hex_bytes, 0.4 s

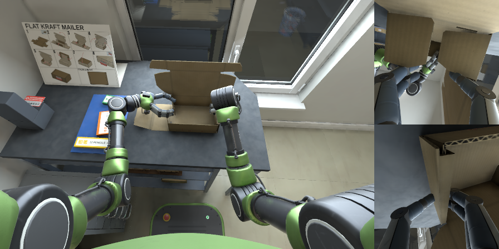R 143 696 473, -23 88 42, -96 -27 3, 8, tips 0 -11 143, 12 13 144, -12 16 144. L -70 664 484, 98 17 -11, 10 11 99, 57, tips 0 34 144, 12 -41 146, -12 -40 146. Base. Head 0 60. Camera 1570, 0 87 50, 100 0 0

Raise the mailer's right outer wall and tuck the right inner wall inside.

71B84E62C774722840E9D80076F82D80086E8228008A38358008008008008008007C1800800800800800800800800800800801803800800
